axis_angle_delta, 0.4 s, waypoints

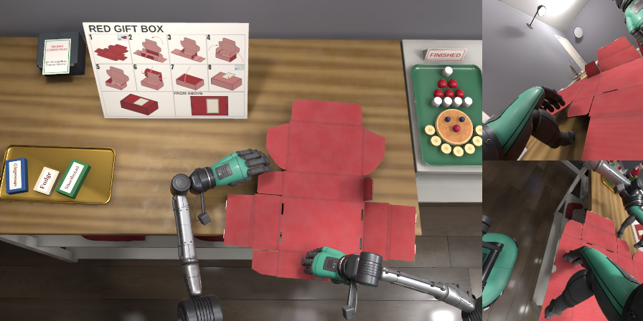R 362 -18 877, -9 -25 -97, 36 90 -26, 96, tips 15 -12 123, 21 105 125, 4 106 126, -13 106 122, -27 102 104. L 643 156 900, 21 -64 -74, -22 70 -68, 56, tips 15 -11 125, 21 -82 125, 4 -82 125, -13 -83 121, -27 -85 109. Base. Camera 268 220 2164, 31 -2 -95, -4 -100 0

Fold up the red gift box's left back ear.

right position: -0.1 0.0 -1.9; rotation: -0.25 0.54 0.80 0.1; thumb: 0.0 0.1 0.0; index: 0.0 0.1 0.0; middle: 0.0 0.0 0.0; little: -0.1 0.3 -0.2
left position: 0.0 0.0 -0.1; gripper: 5.6; thumb: 0.0 0.0 0.0; index: 0.0 0.1 0.0; middle: 0.0 0.0 0.0; ring: 0.1 -0.1 0.0; little: 0.0 0.0 0.0
base: 0.0 0.0 0.0
